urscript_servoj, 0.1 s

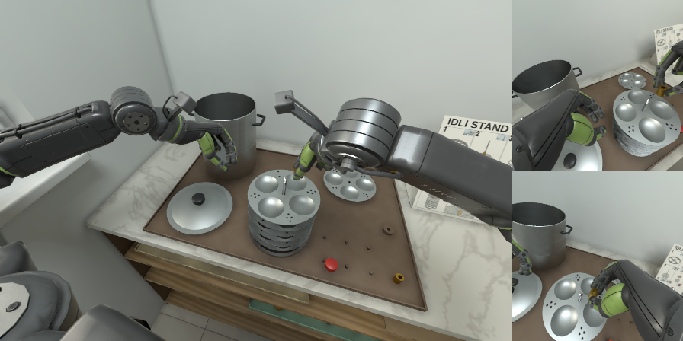R joints 87 13 -71 110 -127 93 -82, 450 85 1121, 1 35 -94, 100 -4 0, 11, tips 15 33 124, 23 60 126, 6 57 125, -10 43 56, -22 42 51. L joints 73 84 -63 124 87 -53 52, 433 255 1098, 0 -49 -87, -100 0 0, 12, tips 15 -34 124, 24 -60 125, 6 -60 125, -10 -40 66, -22 -39 59. Torso joints 464. Base. Camera 99 36 1438, 67 29 -68, 40 -92 0
servoj([1.5103, 0.2322, -1.2474, 1.9212, -2.2102, 1.6283, -1.4268]) # right
rq_move(227) # right
set_thumb([0.015, 0.033, 0.124]) # right
set_index([0.023, 0.060, 0.126]) # right
set_middle([0.006, 0.057, 0.125]) # right
set_ring([-0.010, 0.043, 0.056]) # right
set_little([-0.022, 0.042, 0.051]) # right
servoj([1.2709, 1.4628, -1.1042, 2.1659, 1.5268, -0.9317, 0.9055]) # left
rq_move(224) # left
set_thumb([0.015, -0.034, 0.124]) # left
set_index([0.024, -0.060, 0.125]) # left
set_middle([0.006, -0.060, 0.125]) # left
set_ring([-0.010, -0.040, 0.066]) # left
set_little([-0.022, -0.039, 0.059]) # left
set_torso([0.464])
set_base([0.000, 0.000, 0.0000])

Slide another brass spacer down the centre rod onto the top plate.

servoj([1.5117, 0.1926, -1.2621, 1.8845, -2.2247, 1.6221, -1.4198]) # right
rq_move(255) # right
set_thumb([0.016, 0.039, 0.123]) # right
set_index([0.023, 0.055, 0.124]) # right
set_middle([0.006, 0.055, 0.124]) # right
set_ring([-0.010, 0.042, 0.056]) # right
set_little([-0.021, 0.042, 0.051]) # right
servoj([1.2697, 1.4637, -1.1051, 2.1651, 1.5275, -0.9301, 0.9037]) # left
rq_move(223) # left
set_thumb([0.015, -0.033, 0.124]) # left
set_ring([-0.010, -0.040, 0.065]) # left
set_little([-0.021, -0.039, 0.059]) # left
set_base([0.000, 0.000, 0.0002])
